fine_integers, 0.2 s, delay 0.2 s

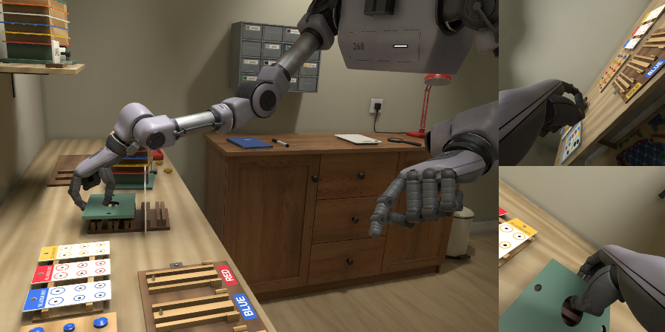R 698 -287 53, 0 0 -100, 93 -36 0, 31, tips 15 23 124, 22 69 125, 5 69 125, -12 43 56, -28 40 51. L 471 387 185, 43 30 -85, -90 25 -36, 0, tips 32 -78 94, 26 -110 121, 5 -40 64, -11 -38 59, -27 -36 54. Base. Camera 926 629 396, -58 -78 -26, -81 58 5
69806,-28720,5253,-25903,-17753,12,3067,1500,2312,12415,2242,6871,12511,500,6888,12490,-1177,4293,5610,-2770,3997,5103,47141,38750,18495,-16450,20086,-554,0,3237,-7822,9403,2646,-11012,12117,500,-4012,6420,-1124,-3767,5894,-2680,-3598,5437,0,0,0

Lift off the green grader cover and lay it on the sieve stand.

69836,-28773,3994,-25823,-17773,37,1784,1496,2206,12414,2243,6976,12512,500,6996,12494,-1169,4301,5611,-2749,4004,5096,47169,38753,18515,-16449,20082,-558,0,3233,-7816,9400,2667,-10961,12096,500,-3993,6500,-1084,-3773,5885,-2694,-3597,5429,-10,-14,1
